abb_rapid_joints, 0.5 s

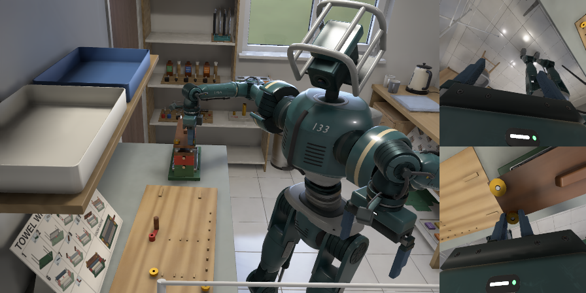R joints 108 120 -104 122 -97 96 43, 222 -513 196, 0 0 -100, -65 -76 0, 24. L joints 19 104 6 121 115 -104 33, 298 388 371, 0 0 -100, 0 -100 0, 110. Torso joints 487. Base. Camera 864 690 887, -48 -74 -47, -85 53 4
T_ROB_R: MoveAbsJ [108.3,119.6,-104.3,122.0,-96.8,96.1,43.3], vmax, fine, tool0;
T_ROB_R: g_MoveTo 24.1;
T_ROB_L: MoveAbsJ [18.9,103.8,5.8,121.3,114.8,-103.7,32.8], vmax, fine, tool0;
T_ROB_L: g_MoveTo 110.0;
Set_torso [486.6];
Set_base [0.0,0.0,0.0];

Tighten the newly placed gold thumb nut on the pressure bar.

T_ROB_R: MoveAbsJ [109.0,119.8,-104.1,122.2,-96.7,97.1,107.5], vmax, fine, tool0;
T_ROB_R: g_MoveTo 0.0;
T_ROB_L: MoveAbsJ [19.0,103.9,5.9,121.2,115.0,-103.9,32.7], vmax, fine, tool0;
Set_torso [484.5];
